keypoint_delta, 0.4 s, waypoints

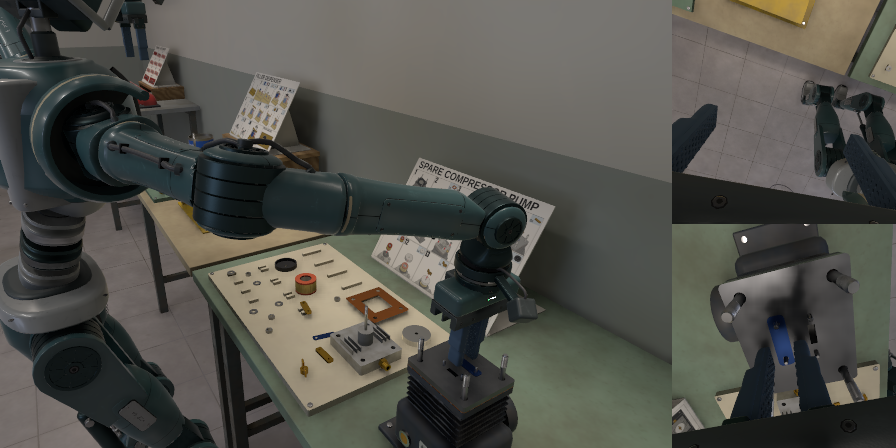R 180 432 541, -4 100 5, -86 -1 -52, 19. L -515 93 1309, 0 100 0, 60 0 -80, 110. Base. Camera 605, 0 40 92, 100 0 0

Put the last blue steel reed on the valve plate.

R477448529504501495499501504 L500500500 B500500500
